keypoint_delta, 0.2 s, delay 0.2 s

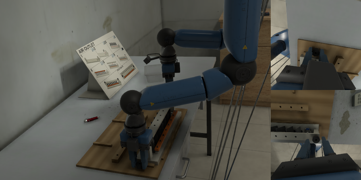R 94 511 1167, 1 100 0, 13 0 99, 40. L -49 611 817, 0 100 0, -94 0 35, 27. Base. Camera 645, -4 39 92, 99 10 0

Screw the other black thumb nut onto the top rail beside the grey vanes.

R500519501 L501435501524500489475500509
